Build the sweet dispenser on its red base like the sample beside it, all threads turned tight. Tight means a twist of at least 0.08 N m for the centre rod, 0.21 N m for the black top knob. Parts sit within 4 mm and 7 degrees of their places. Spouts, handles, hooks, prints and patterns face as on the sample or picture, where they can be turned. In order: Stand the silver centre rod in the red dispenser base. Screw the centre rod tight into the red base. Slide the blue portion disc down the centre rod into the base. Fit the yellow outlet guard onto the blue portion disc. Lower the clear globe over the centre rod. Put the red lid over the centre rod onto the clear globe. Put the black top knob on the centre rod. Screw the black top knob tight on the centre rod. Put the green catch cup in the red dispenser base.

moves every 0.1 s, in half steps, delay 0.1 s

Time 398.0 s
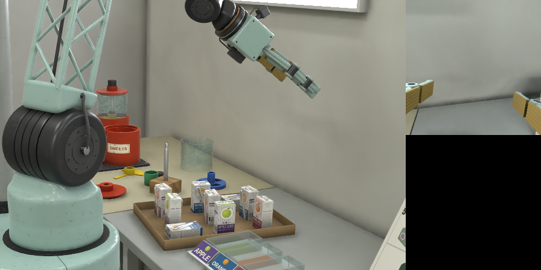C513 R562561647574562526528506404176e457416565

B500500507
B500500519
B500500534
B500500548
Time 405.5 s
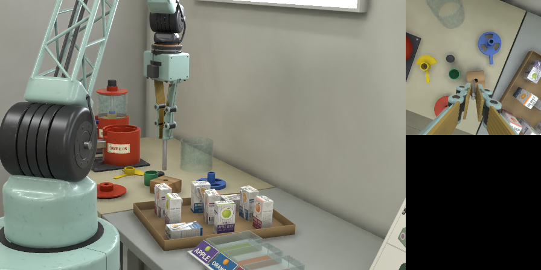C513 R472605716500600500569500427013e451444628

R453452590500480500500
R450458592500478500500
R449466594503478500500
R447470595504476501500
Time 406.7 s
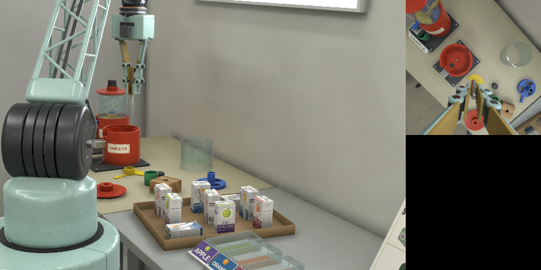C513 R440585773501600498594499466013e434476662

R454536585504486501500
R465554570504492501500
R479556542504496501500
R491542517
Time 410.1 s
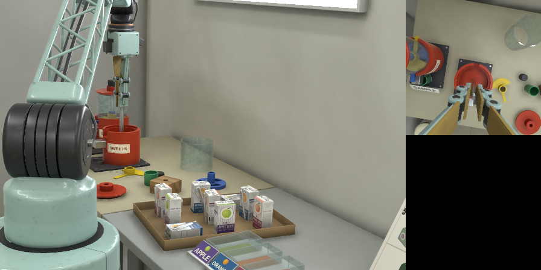C513 R431601790501600500538500407013e430494673

R501498499500586500500
R501498499499586501500
R501498499500584500500
R501500499500586500500
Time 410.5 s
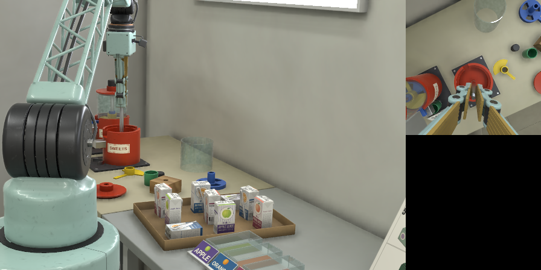C513 R431601790500600501477501403013e430494674

R501500499500586500500
R501500499500586500500
R501500499500584500500
R501500499500584500500
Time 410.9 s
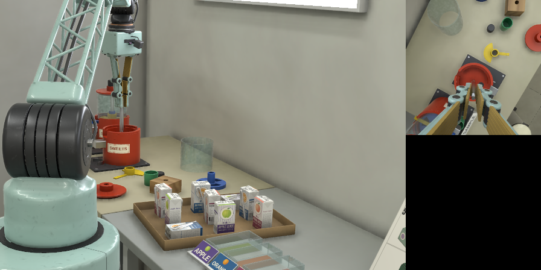C513 R431601790500600501425501434013e430494674

R501500499500586500500
R501500499500586500500
R501500499500586500500
R501500499500586500500
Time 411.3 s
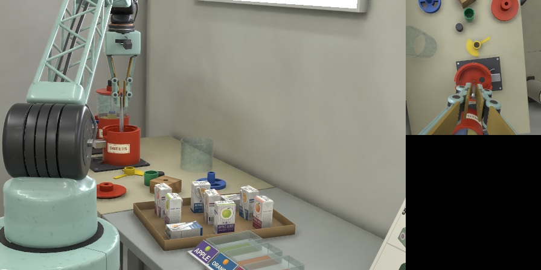C513 R431601790500600500401501489013e430494674

R501500499501586501500
R500500497501586501500
R500500497500584500500
R500500497499586501500
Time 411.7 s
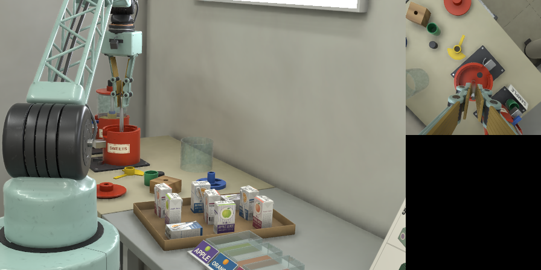C513 R431601790500600501413500549013e430494673

R501500499499586501500
R501500499499586501500
R500500497500586500500
R500500497500586500500
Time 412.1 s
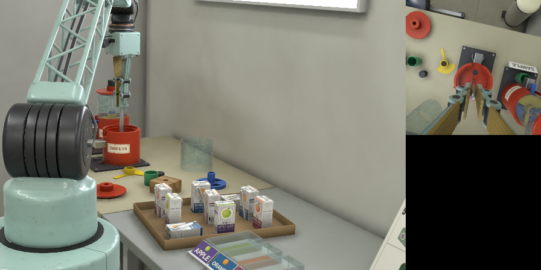C513 R431601790500600500457500590013e430494674

R499500499500584500500
R501500499500584500500
R500500500501586501500
R501500499501586501500
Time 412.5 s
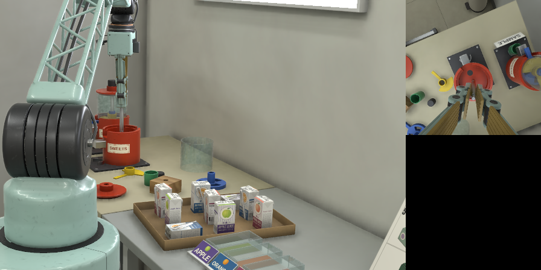C513 R431601790501600500517500599013e430494674

R500500500501586501500
R500500500500586500500
R500500500500584500500
R500500500500584500500
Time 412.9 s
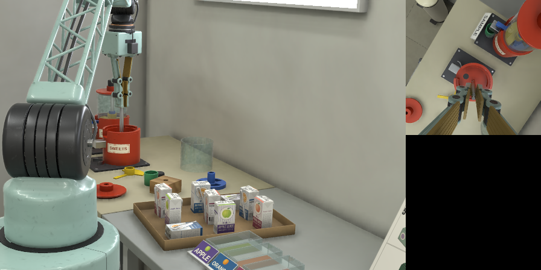C513 R431601790500600500571500570013e430494674

R500500500500586500500
R500500500500568500500
R500500500501534501500
hold
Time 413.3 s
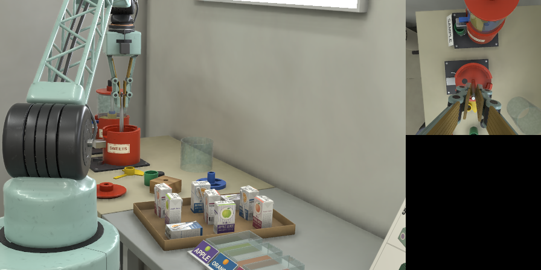C513 R431601790500600500597499525013e430494674

R500500500500500500500
hold
hold
R501500499500500500513
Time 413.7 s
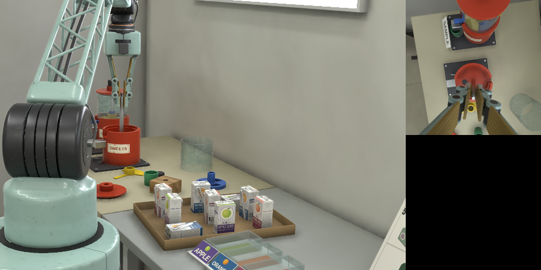C513 R431601790500600500597500524013e430494674

hold
hold
hold
R499500501
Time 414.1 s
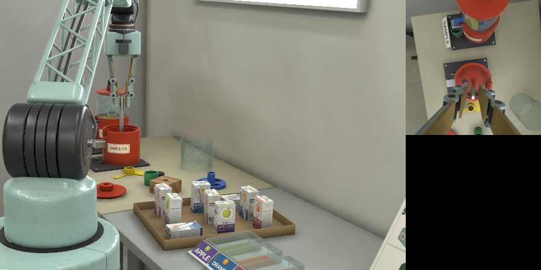C513 R432601790500600501597500524026e430494674

hold
R500500503499482501500
R501500501499450501500
R501500501500424500500
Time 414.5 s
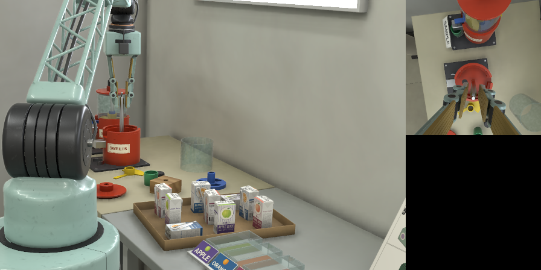C513 R431601790500600500595500532026e431495674

R499500499500416500500
R499498499500414500500
R500502500500414500500
R500500500500414500500
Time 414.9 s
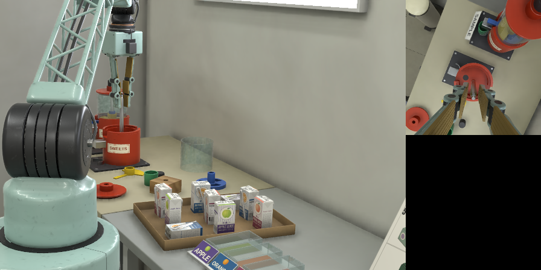C513 R431601790500600500559500580026e431495674

R500500500500416500500
R500500500500416500500
R500498500500416500500
R500498500500414500500
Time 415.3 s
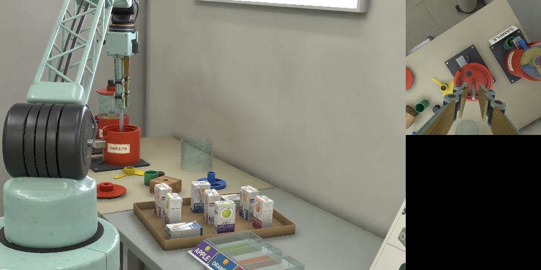C513 R431601790500600500503500600026e431495674

R500500500500414500500
R500502500500416500500
R500500500500416500500
R500500500500416500500
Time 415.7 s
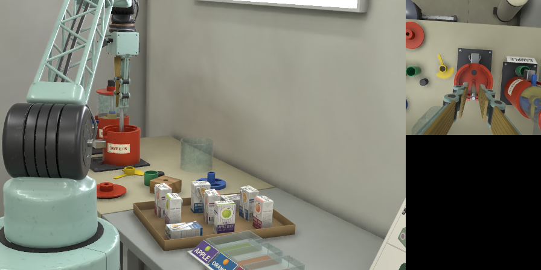C513 R431601790500600500445500583026e430495674

R500500500500416500500
R500500500500416500500
R500500500500416500500
R500500500500414500500
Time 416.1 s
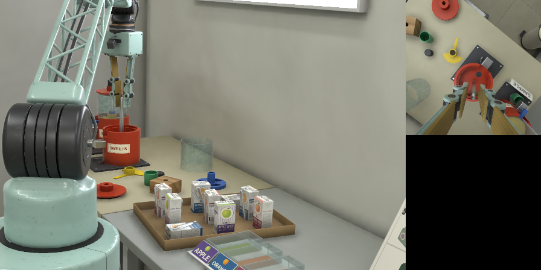C513 R431601790500600500407500536026e430495674

R500500500500414500500
R500500500500416500500
R500500500500416500500
R500500500500416500500
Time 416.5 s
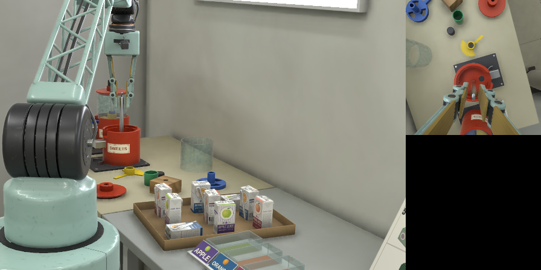C513 R431601790500600500403500476026e430495674

R500500500500414500500
R500500500500416500500
R500500500500414500500
R500500500500414500500
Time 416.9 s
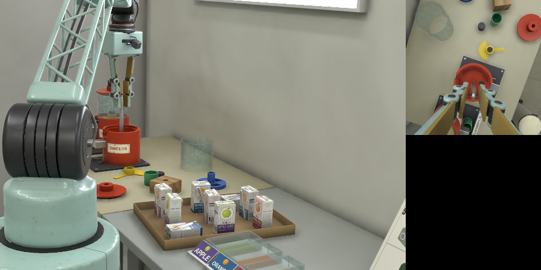C513 R431601790500600500434500425026e430495674

R500500500500416500500
R500500500500416500500
R500500500500416500500
R500500500500416500500
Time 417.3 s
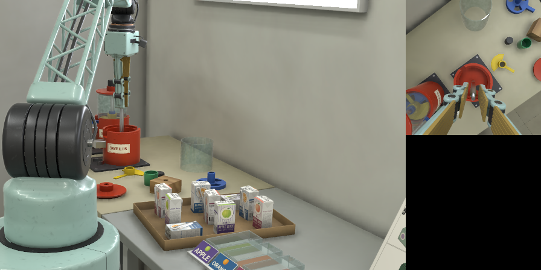C513 R431601790500600500490500401026e430495674

R500498500500428500500
R500500500500458500500
hold
hold
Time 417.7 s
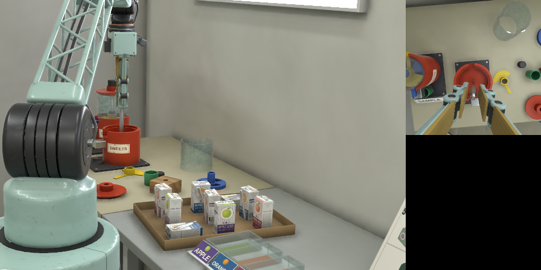C513 R431601790500600500531500405026e430495674

R501500501500502500474
hold
hold
hold
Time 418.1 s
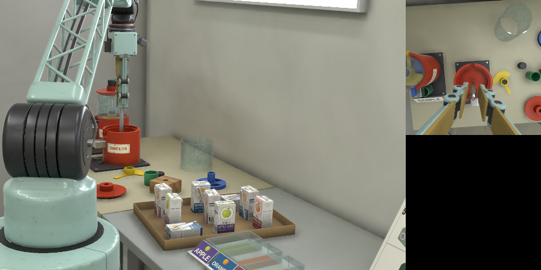C513 R432601790500600500530500405015e430495674

hold
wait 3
R499500499500502500500
R499500499500528500500
R499500499500560500500
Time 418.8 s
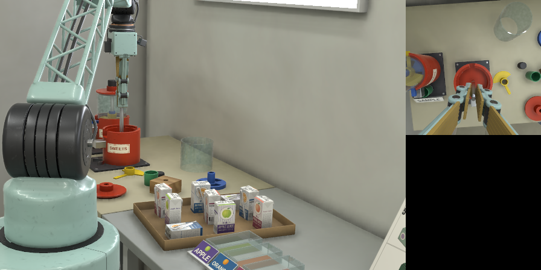C513 R432601790500600500528500404013e430495674

R500500500500580500500
R500500500500584500500
R500500500500586500500
R500500500500586500500
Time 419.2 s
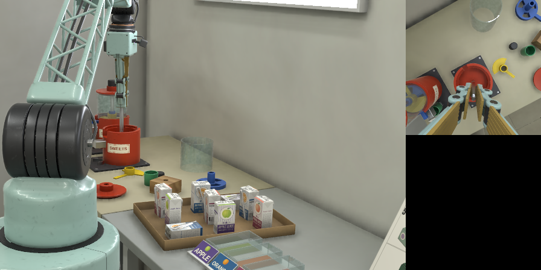C513 R432601790500600499473500404013e430495674

R500500500500586500500
R500500500500584500500
R500500500501584499500
R499500501501584499500
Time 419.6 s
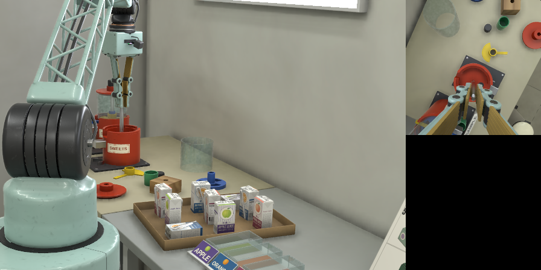C513 R431601790500600499422500437013e430495674

R499500501500586500500
R501500501500586500500
R501500501500586500500
R501500501501586499500
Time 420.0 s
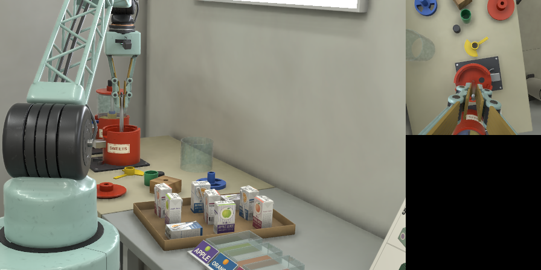C513 R431601790500600499400500494013e430495674

R501500501501586499500
R501500501501584499500
R501500501500584500500
R501500501500586500500
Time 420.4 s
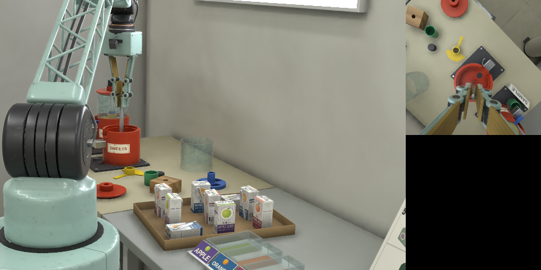C513 R431601790500600500415500552013e430495674

R501500501500586500500
R503500500501586499500
R503500500501584499500
R503500500500584500500
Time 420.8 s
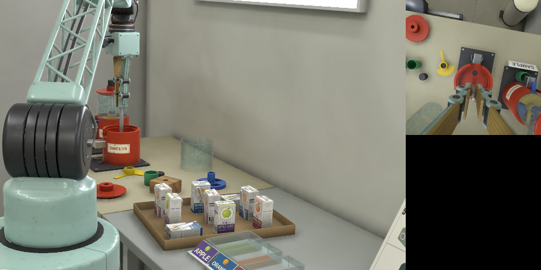C513 R431601790500600500461500592013e430495674

R503500500500586500500
R503500500500586500500
R503500500500584500500
R503500500500584500500
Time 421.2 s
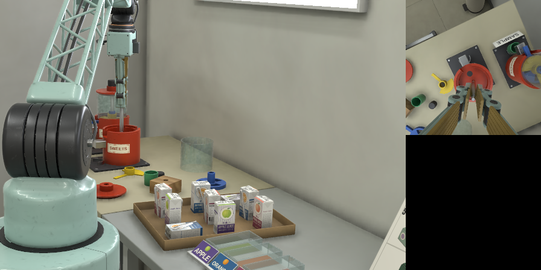C513 R431601790500600500521500598013e430495674

R504500499500586500500
R504500499500586500500
R503500497499584499500
R501500499499584499500
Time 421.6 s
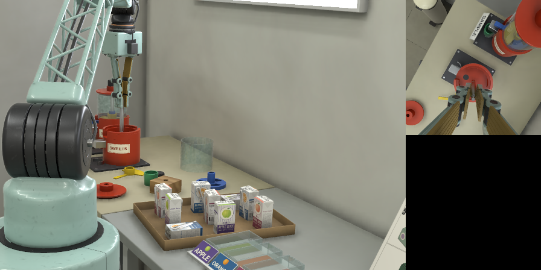C513 R431601790499600500574500568013e431495674

R501500499499584499500
R503500497500564500500
R503500497500532500500
hold
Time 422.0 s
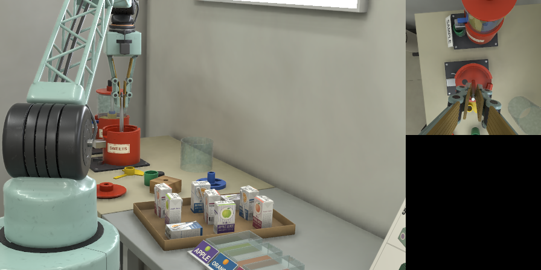C513 R431601790500600500597500523013e431495674

hold
R501500499499498499513
hold
hold
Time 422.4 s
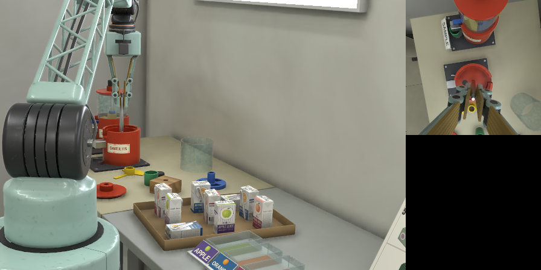C513 R431601790500600500597500522019e430495674

R500500497500500500500
hold
R500500500
hold
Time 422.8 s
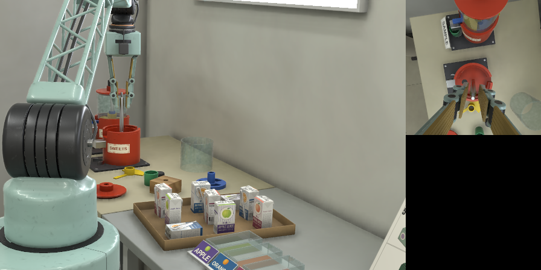C513 R432601790500600500597500522026e430495674

R500502500500478500500
R500500500500446500500
R500498500500422500500
R500500500500416500500
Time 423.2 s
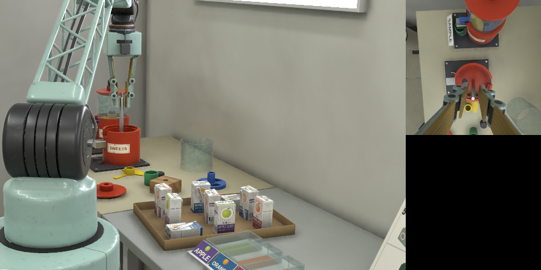C513 R431601790500600500589500545026e430495674

R500500500500414500500
R500500500500414500500
R500500500500414500500
R500500500500416500500
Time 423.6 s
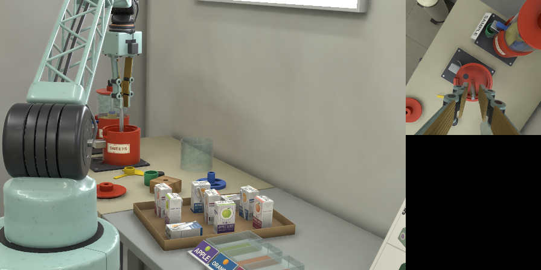C513 R431601790500600500546500589026e430495674

R500500500500414500500
R500500500500414500500
R500500500500416500500
R500500500500416500500
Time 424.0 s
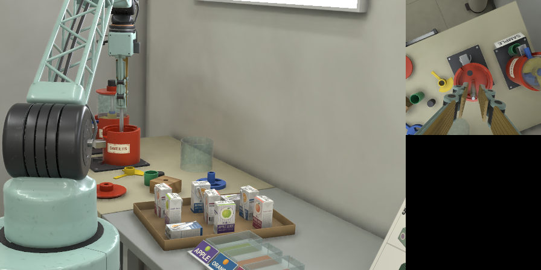C513 R431601790500600500486500599026e431495674

R500502500500416500500
R500500500500414500500
R500500500500414500500
R500500500500416500500
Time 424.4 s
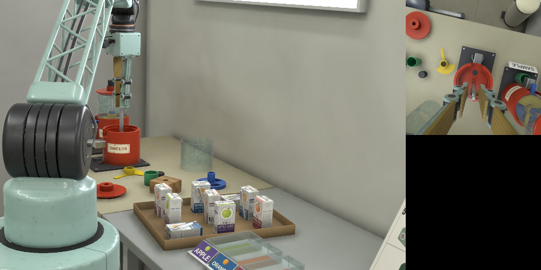C513 R431601790500600500432500573026e431495674

R500500500500416500500
R500498500500416500500
R500500500501414499500
R500500500501414499500
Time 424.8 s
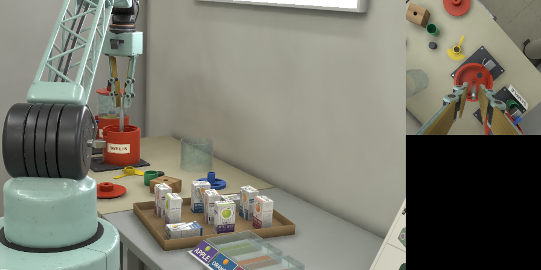C513 R431601790499600500402500521026e431495674

R499500499500416500500
R500500500499416499500
R500502500499416499500
R500500500500414500500
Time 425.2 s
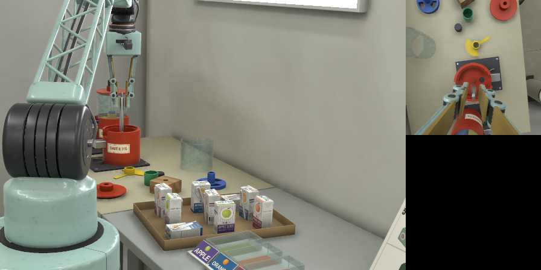C513 R432601790500600500408500461026e430495674

R500500500500414500500
R501498499500416500500
R500500500500416500500
R501500501500414500500
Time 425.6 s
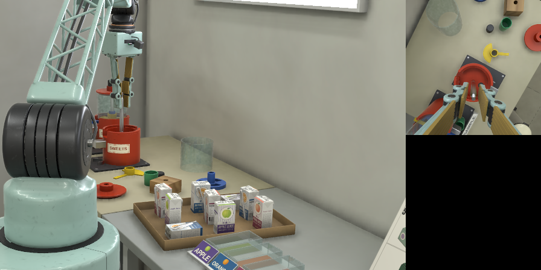C513 R431601790500600500447500415026e430495674

R500500500500414500500
R500500500500416500500
R500500500500416500500
R500502500500430500500
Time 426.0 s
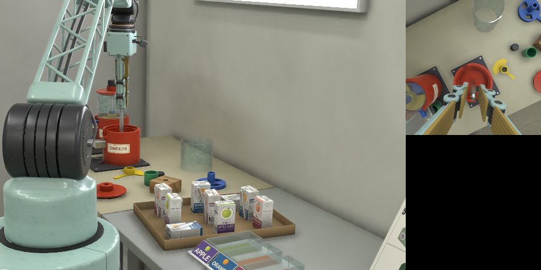C513 R432601790500600500506500400026e430495674

R500500500500462500500
R500498500
hold
hold
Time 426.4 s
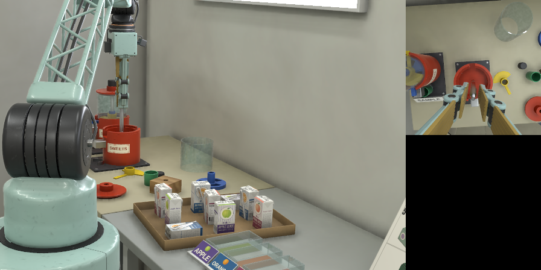C513 R432601790500600500531500405026e430495674

R500500500500500500474
hold
hold
hold
hold
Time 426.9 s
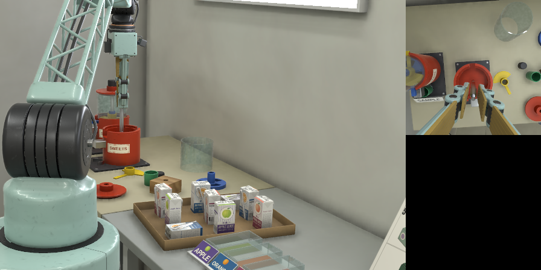C513 R432601790500600500530500405013e430495674

hold
hold
hold
R500500500500516500500
R500500500500548500500
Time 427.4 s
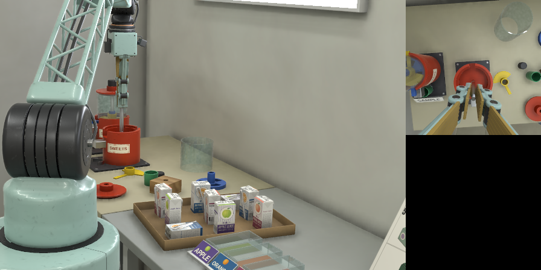C513 R432601790500600500530500405013e430495674

R500500500500574500500
R500500500500584500500
R500500500500584500500
R500500500500586500500
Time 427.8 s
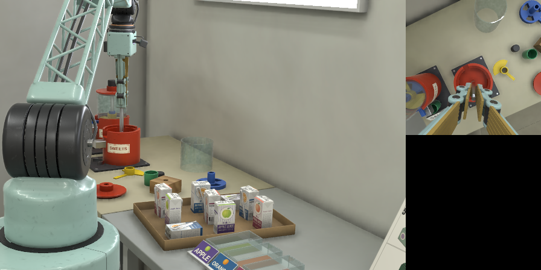C513 R432601790500600500478500402013e430495674

R500500500500586500500
R500500500500586500500
R500500500500584500500
R500500500500584500500
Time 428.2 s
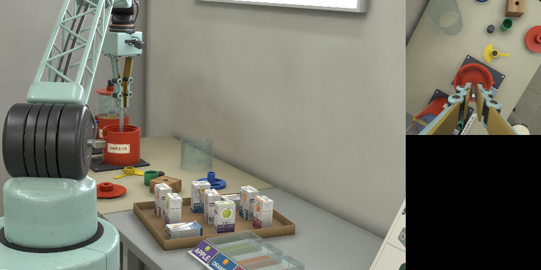C513 R431601790500600500426500433013e430495674

R500500500500586500500
R500500500500586500500
R501500501500584500500
R501500501500584500500
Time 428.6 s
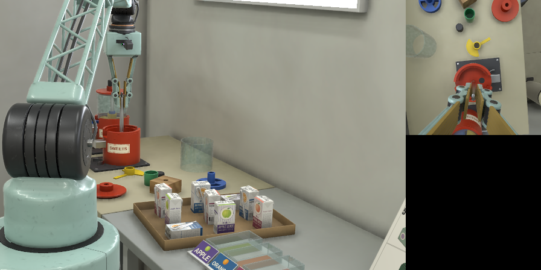C513 R431601790500600500401500488013e431495674

R501500501500586500500
R501500501501586499500
R501500501500584500500
R501500501500584500500
